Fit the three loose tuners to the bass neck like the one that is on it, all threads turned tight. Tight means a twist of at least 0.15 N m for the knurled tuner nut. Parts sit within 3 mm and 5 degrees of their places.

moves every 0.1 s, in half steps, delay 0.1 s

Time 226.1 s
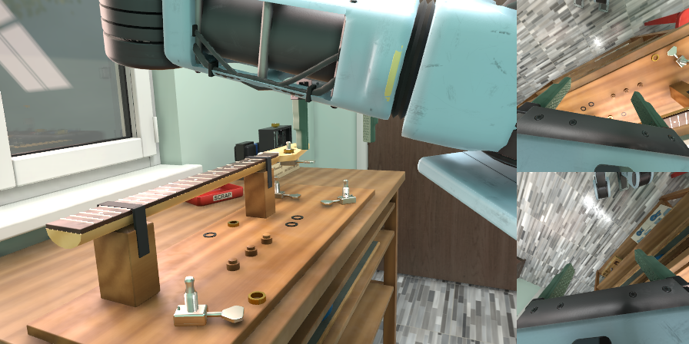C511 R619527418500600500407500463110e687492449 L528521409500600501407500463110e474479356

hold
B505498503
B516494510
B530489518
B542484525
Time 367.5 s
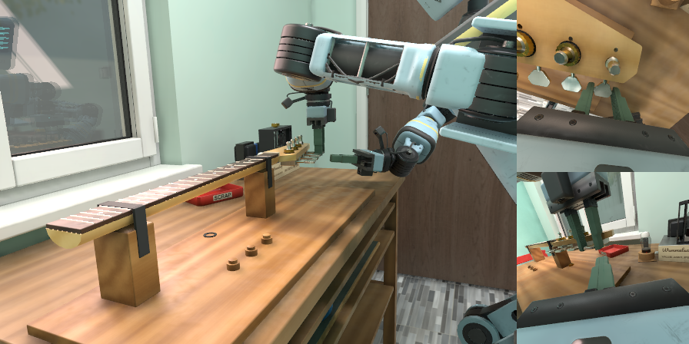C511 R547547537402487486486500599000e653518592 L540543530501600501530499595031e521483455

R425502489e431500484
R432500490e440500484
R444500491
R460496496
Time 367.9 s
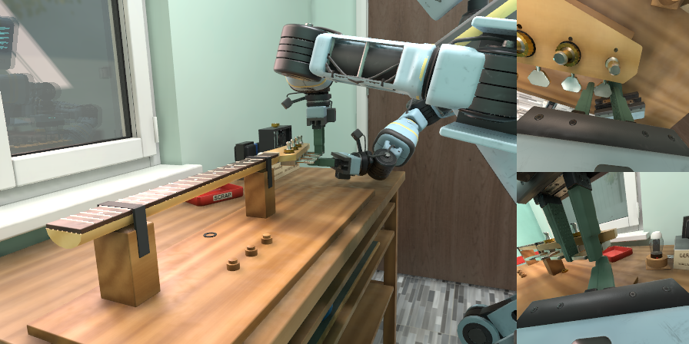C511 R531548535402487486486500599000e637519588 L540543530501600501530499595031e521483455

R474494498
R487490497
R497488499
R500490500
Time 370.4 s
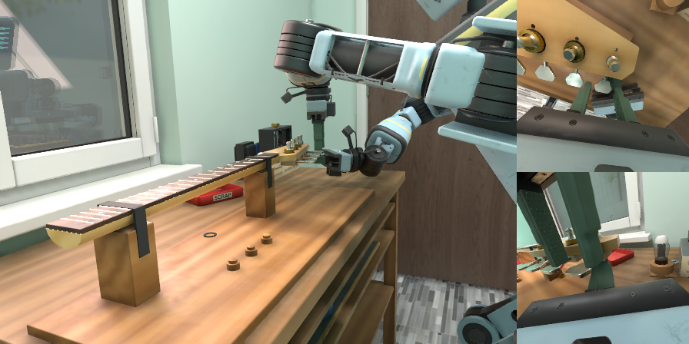C511 R526545534402489486486500599000e633518587 L540537530501600501524499597040e522480455

L456444453492440493500e484468456
L434470433492436493500e470482437
L422492418490436494500e464494424
L417500412488436495500e465500419
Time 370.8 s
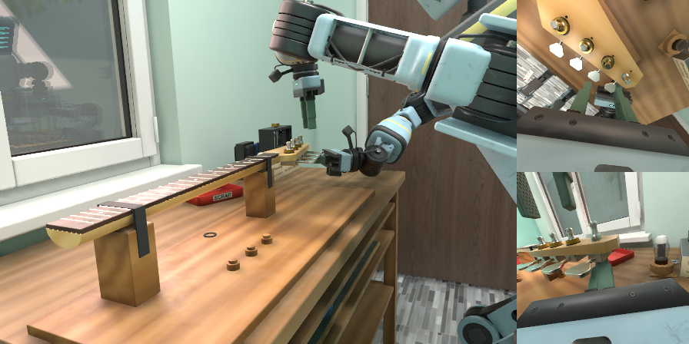C511 R526545534402489486486500599000e633518587 L531524521507600498482504598040e519473446

L414500411488436495500e471502421
L417500412488438495500e476502427
L416498410487436496500e481502429
L415498413486438498500e487502439
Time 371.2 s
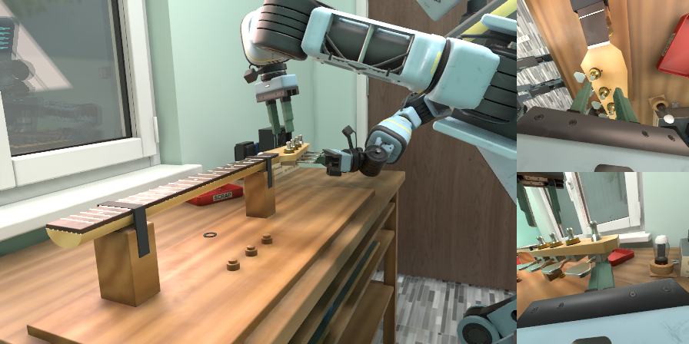C511 R526545534402489486486500599000e633518587 L512524502514599494438513577040e512474428

L415500413483438497500e491506446
L417500412483438497500e492504454
L414500411481438498500e497504459
L415498413482438500500e496504471
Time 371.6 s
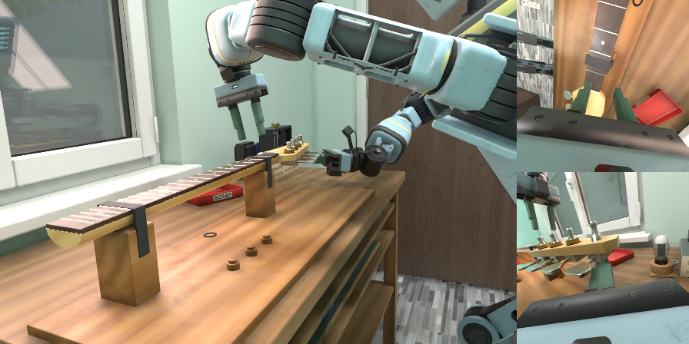C511 R526545534402489486486500599000e633518587 L493524483520598491410522537040e509474416

L417498412480438501500
L416498410478440500500
L417502412478440500500
L431516423477440503500
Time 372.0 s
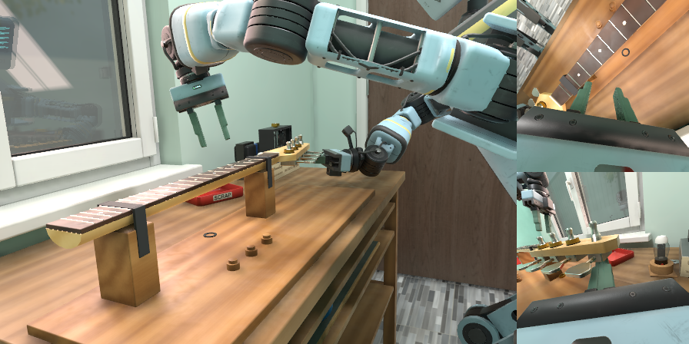C511 R526545534402489486486500599000e633518587 L474524463526596487404525488040e509477411

L450536433475438504500e493518513
L484568456474440502500
L511598474475442504500
L525614483475444504500
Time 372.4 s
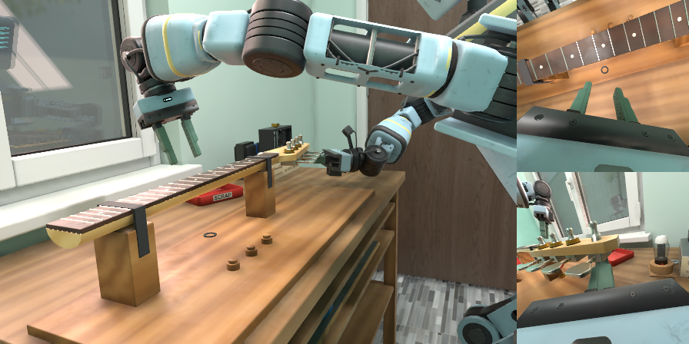C511 R526545534402489486486500599000e633518587 L463533449532593484421517442040e507482412

L527608486475446504500e496536484
L520578490481460503500
L512544494490476503500
L507520496496488502500
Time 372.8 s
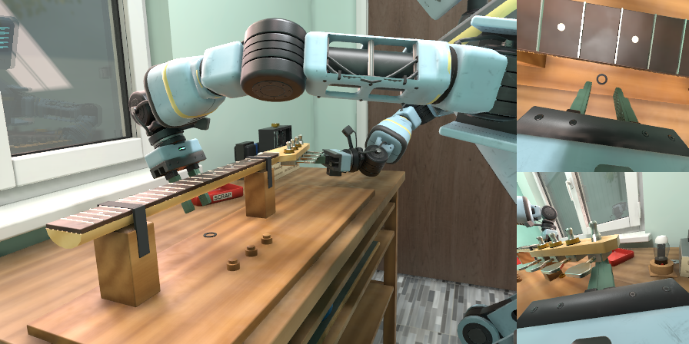C511 R526545534402489486486500599000e633518587 L468555446537591481448503414040e506490408

hold
hold
hold
hold
L509510495
